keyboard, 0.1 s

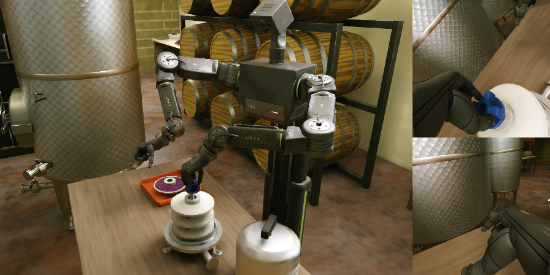R -262 568 1119, -22 68 -70, -95 0 30, 45, tips 12 0 105, 12 78 106, 5 37 62, -8 34 55, -18 32 50. L -56 561 950, 0 100 -1, 98 0 18, 14, tips 13 -19 104, 13 -54 105, 5 -38 53, -9 -36 47, -19 -35 43. Camera 802, 0 38 92, 100 1 0

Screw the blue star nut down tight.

L> a1 f3 x14
